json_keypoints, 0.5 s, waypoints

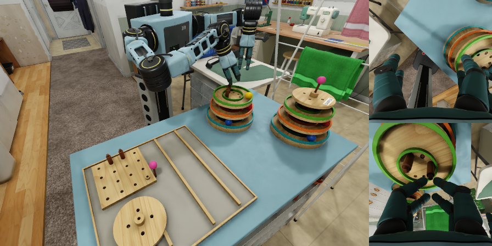R 449 -18 197, 31 27 -91, -65 76 0, 10, tips 19 -13 131, 19 13 131, -19 10 130, -19 -8 130. L 425 137 223, 0 0 -100, 41 -91 0, 112, tips 19 66 131, 19 -66 131, -19 -66 131, -19 66 131. Base. Camera 728 -740 555, -48 61 -63, 80 60 -3
{"right": {"points": [411.5, -49.9, 306.7, 458.5, -29.0, 197.3, 439.1, -6.5, 197.3], "thumb": [18.7, -13.1, 131.2], "index": [18.6, 12.7, 131.3], "middle": [-18.6, 10.1, 130.1], "ring": [-18.6, -8.1, 129.8]}, "left": {"points": [425.4, 136.7, 343.5, 452.2, 76.7, 223.4, 398.6, 196.9, 223.5], "thumb": [18.6, 66.1, 131.0], "index": [18.6, -66.1, 131.0], "middle": [-18.6, -66.1, 131.0], "ring": [-18.6, 66.1, 131.0]}, "base": [0.0, 0.0, 0.000]}

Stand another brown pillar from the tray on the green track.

{"right": {"points": [408.7, -119.8, 332.0, 461.2, -110.2, 222.6, 438.8, -75.7, 222.6], "thumb": [18.7, -18.1, 131.2], "index": [18.6, 18.9, 131.2], "middle": [-18.6, 18.1, 131.2], "ring": [-18.6, -18.2, 131.0]}, "left": {"points": [425.5, 136.8, 343.2, 452.3, 76.9, 223.1, 398.7, 197.2, 223.3]}, "base": [-0.3, 0.2, 0.000]}
